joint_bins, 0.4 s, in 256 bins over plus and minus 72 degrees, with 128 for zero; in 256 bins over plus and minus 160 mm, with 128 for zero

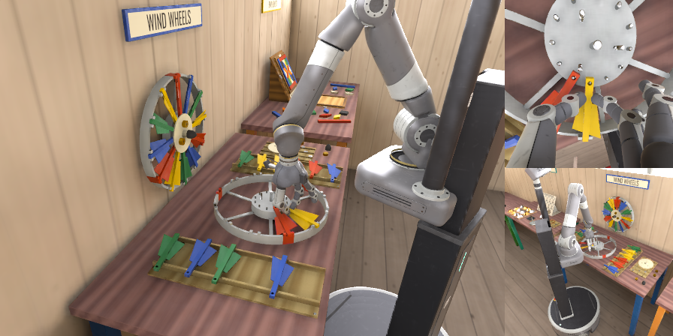R joints -43 26 4 132 -18 33 138, 320 257 863, -3 -10 -99, -1 -99 10, 7, tips 0 -17 175, 30 95 176, 0 14 178, -30 95 176. Torso joints 769. Base. Camera -291 1059 1520, 63 -63 -46, -70 -71 2

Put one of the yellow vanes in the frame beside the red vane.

128 128 128 128 128 128 128 9 128 111 135 128 128 128 128 155 142 128 128 128 128 128 128 128
